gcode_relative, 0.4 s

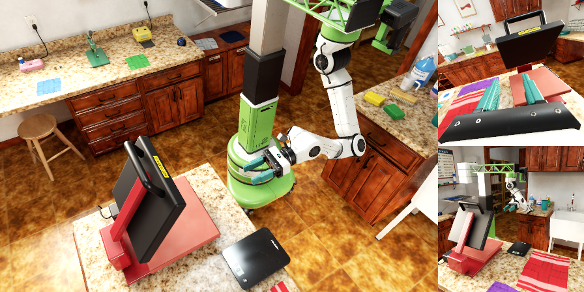R 565 -541 1251, -10 -98 -17, -99 11 -5, 48. Camera 1006 -915 2006, -59 34 -74, 50 87 0

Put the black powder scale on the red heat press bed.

G91 G1 X37.9 Y38.3 Z-76.1 A-1.9 B19.5 C2.3 S48.4
